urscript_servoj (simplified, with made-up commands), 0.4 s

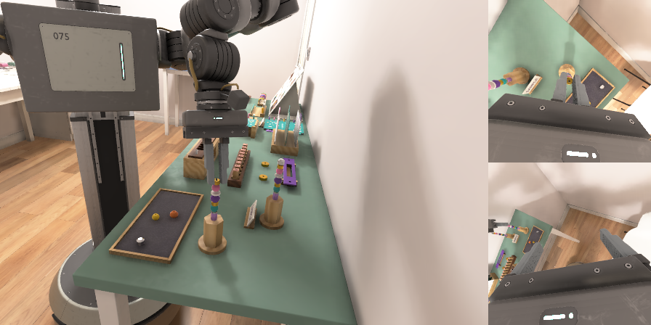R joints 7 115 28 142 -52 13 -17, 415 -338 340, 63 29 -72, 14 -95 -27, 110. L joints 117 26 -117 98 -65 4 -24, 616 210 163, 33 -2 -95, -8 -100 -1, 12. Torso joints 672. Base. Camera 1043 57 407, -82 39 -42, 39 91 9
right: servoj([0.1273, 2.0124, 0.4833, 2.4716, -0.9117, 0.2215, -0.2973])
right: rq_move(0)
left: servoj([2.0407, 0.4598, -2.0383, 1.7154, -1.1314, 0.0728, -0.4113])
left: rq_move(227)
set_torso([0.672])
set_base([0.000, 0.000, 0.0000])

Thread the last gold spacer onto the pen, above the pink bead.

left: servoj([2.0387, 0.4600, -2.0387, 1.7160, -1.1303, 0.0705, -0.4108])
left: rq_move(199)
set_base([0.000, 0.000, 0.0003])
